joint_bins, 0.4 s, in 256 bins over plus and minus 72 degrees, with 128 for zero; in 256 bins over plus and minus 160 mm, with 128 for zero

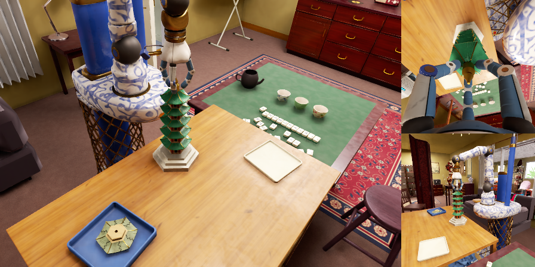R joints -2 -4 -10 116 0 68 -134, 383 -46 322, 0 1 -100, -59 81 1, 34, tips 0 -25 146, 21 13 146, -22 13 146. Torso joints 583. Base. Camera 930 -557 757, -49 59 -64, 73 68 5

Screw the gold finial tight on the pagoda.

126 128 126 128 128 128 82 44 128 131 128 125 127 128 131 126 128 128 128 128 128
